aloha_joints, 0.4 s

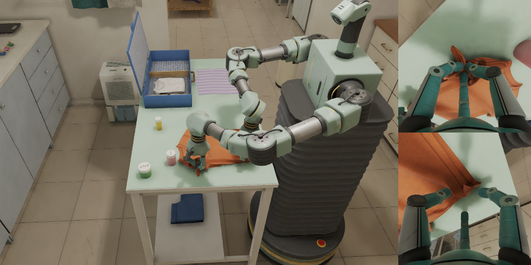R joints 88 -6 -100 97 -122 96 138, 372 128 894, 0 0 -100, -44 90 0, 59, tips 0 -38 147, 33 19 147, -33 19 147. L joints 81 26 -92 76 -128 99 18, 582 161 862, 1 0 -100, 100 -5 1, 3, tips 0 9 145, 9 -5 145, -6 -6 143. Torso joints 376. Base. Camera 602 1083 1855, -2 -75 -66, -100 3 -1
[1.408, 0.452, -1.603, 1.320, -2.228, 1.721, 0.306, 0.02, 0.000, 0.009, 0.145, 0.009, -0.005, 0.145, -0.006, -0.006, 0.143, 1.540, -0.108, -1.754, 1.686, -2.130, 1.672, 2.412, 0.42, 0.000, -0.038, 0.147, 0.033, 0.019, 0.147, -0.033, 0.019, 0.147, 0.376, 0.000, 0.000, 0.000]

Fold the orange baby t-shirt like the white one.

[1.409, 0.435, -1.599, 1.322, -2.223, 1.722, 0.315, 0.21, 0.000, -0.018, 0.126, -0.023, 0.014, 0.115, 0.021, 0.013, 0.117, 1.540, -0.103, -1.753, 1.693, -2.131, 1.671, 2.415, 0.42, 0.000, -0.038, 0.146, 0.033, 0.019, 0.147, -0.033, 0.019, 0.147, 0.376, 0.000, 0.000, -0.001]
